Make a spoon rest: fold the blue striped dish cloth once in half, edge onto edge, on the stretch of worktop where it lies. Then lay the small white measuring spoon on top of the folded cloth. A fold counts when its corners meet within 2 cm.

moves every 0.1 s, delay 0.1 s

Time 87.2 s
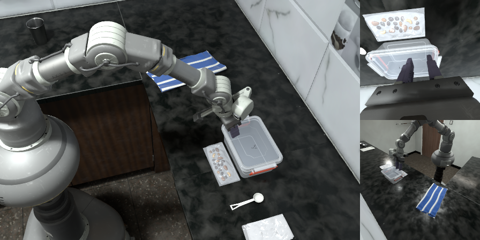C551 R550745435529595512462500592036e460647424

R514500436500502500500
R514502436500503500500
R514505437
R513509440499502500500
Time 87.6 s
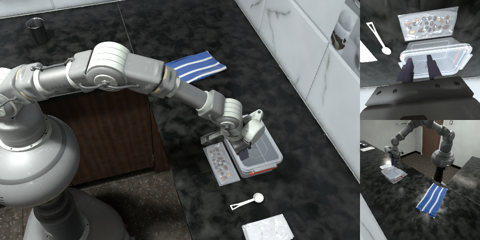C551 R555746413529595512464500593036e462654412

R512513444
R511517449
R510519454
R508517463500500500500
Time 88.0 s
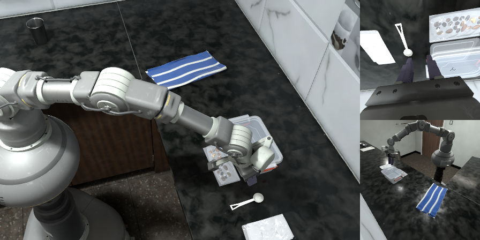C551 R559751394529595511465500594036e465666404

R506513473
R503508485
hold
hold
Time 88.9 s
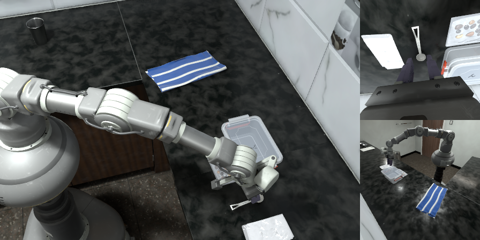C551 R561759386529595511466500594032e466678401

R499526500
R500520500
R500512500
hold
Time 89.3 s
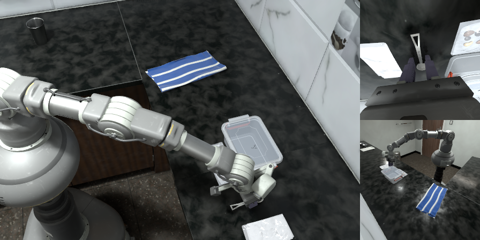C551 R561768386529595511466500594028e467684401

hold
R499500499499500500496
hold
hold
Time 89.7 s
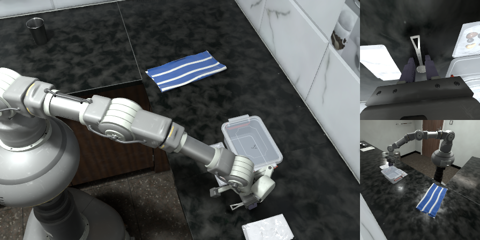C551 R561769386529595510466500594028e467685401

hold
R500499500500500500496
hold
R500500500501500500496
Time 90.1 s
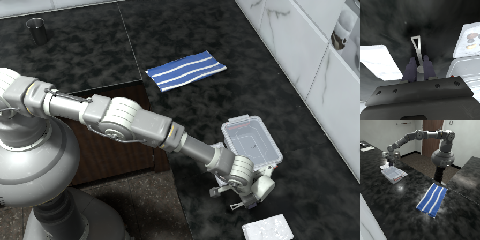C551 R561769386529595510466501594020e467684401

hold
R500500500500500500496
hold
R500499501500500499497
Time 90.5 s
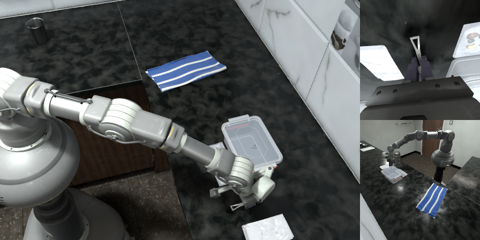C551 R561769386529595510466500594012e467685401

hold
R499499500500500500497
hold
hold
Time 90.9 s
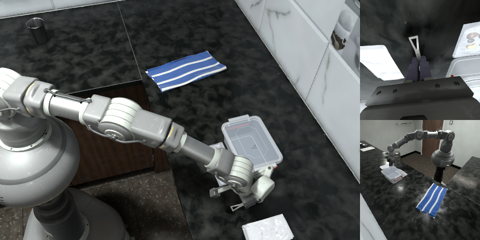C551 R561769386529595510466500594008e467684401

R500500500
hold
hold
hold
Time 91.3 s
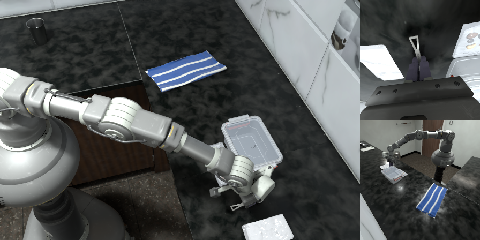C551 R561769386529595510466500594008e467684401

R500490500
R499478500
R499463502
R497455507
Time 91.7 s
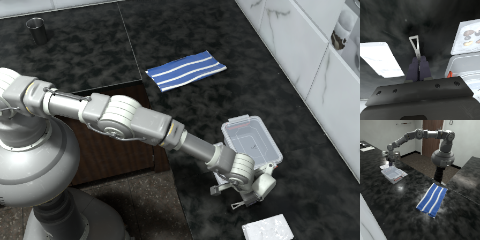C551 R561765386529595510466500594008e467682401

R493453520
R489456534
R484467548e488445518
R482479556
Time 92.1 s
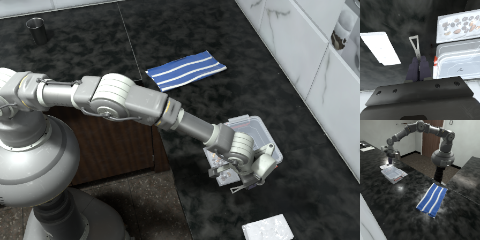C551 R558748396529595510466501594008e463661405

R480491560
R480496561
R480499562
R480499562
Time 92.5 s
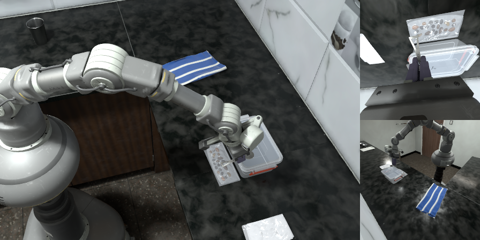C551 R551745418529595510466501594008e460648415

R480500562
R480500562
R480500562
R480499562
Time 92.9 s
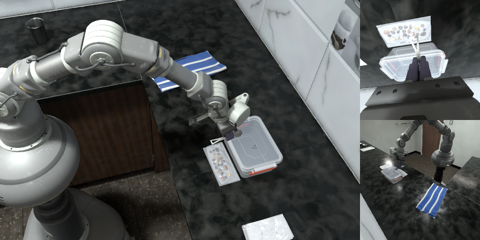C551 R544746440529595510466500594008e458641428

R480499562
R480500562
R480500562
R480500562
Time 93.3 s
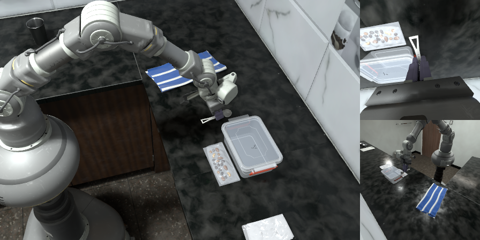C551 R537746462529595510466500594008e455638441

R479499562
R480499562
R480499562
R480499562
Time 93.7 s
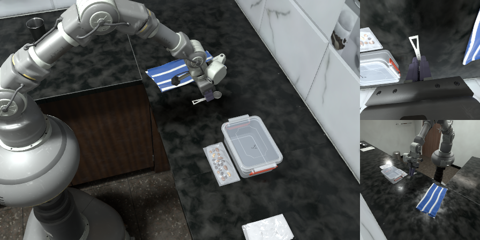C551 R530745484529595510466500594008e450637455

R480500562
R480500562
R480502561
R480504560
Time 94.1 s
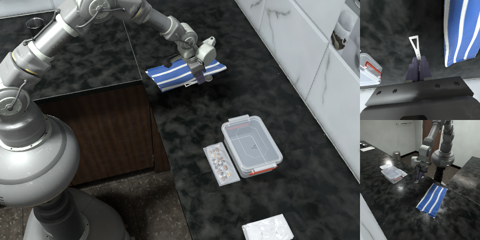C551 R524746503529595510466500594008e447638466

R481509557
R482513554
R484519550
R485523546
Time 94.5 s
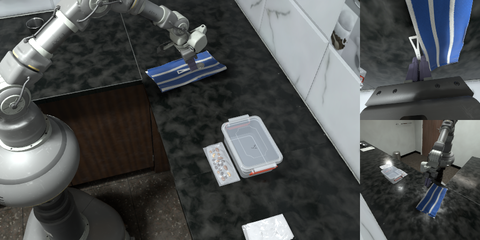C551 R517750525529595510466500594008e442646481

R486527542
R488529537
R491530527
R494529518
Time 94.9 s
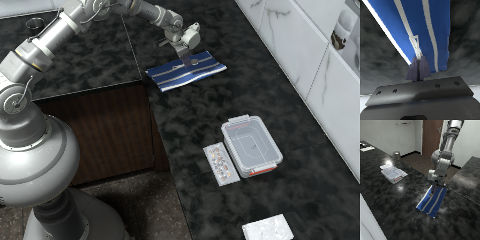C551 R513760538529595510466501594008e440656491

R498525508
R499521503
R500513500
hold
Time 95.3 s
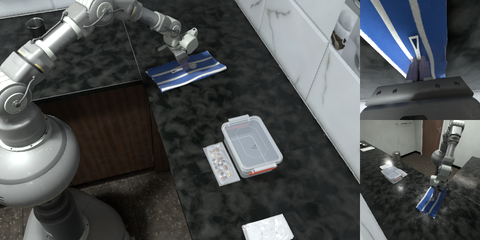C551 R512767541529595510466500594008e440662493

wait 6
R500499500500500500524
hold
hold
hold
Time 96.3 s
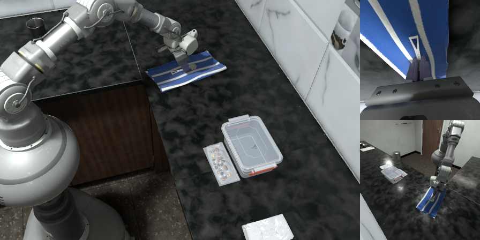C551 R512768541529595510466500594008e441663493

hold
hold
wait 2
R499495500
R499486499
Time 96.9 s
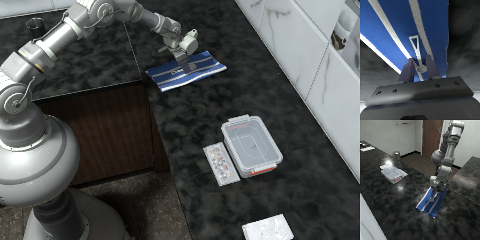C551 R512768541529595510466500594032e441662493

R497474498
R494464495
R489457491500500500528
R482454485
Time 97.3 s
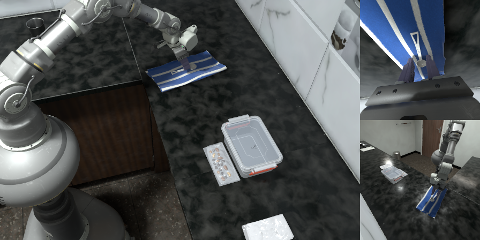C551 R511759540529595510466500594032e438653491

R477455480500500500540
R473458477500500500540
R475465478499500500540
R480474482499500501540
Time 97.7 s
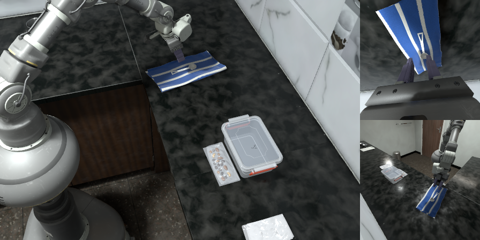C551 R503744533530595511466500594055e430636485

R487484489499500501528
hold
hold
hold
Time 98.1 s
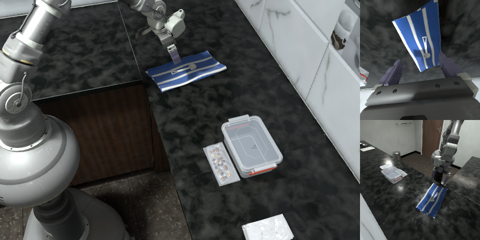C551 R499738529529595510466500594094e427632483

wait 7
R500499499
hold
hold
hold
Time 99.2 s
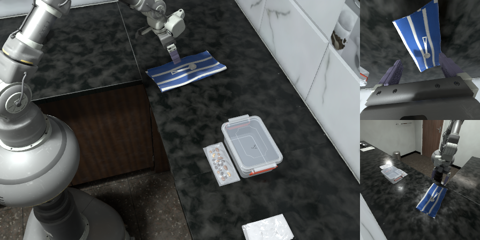C551 R499738529529595510466500594094e427632483

hold
hold
hold
hold
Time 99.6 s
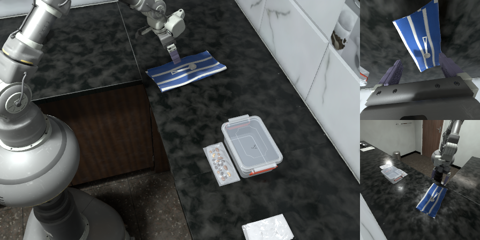C551 R499738529529595510466500594094e427632483

done
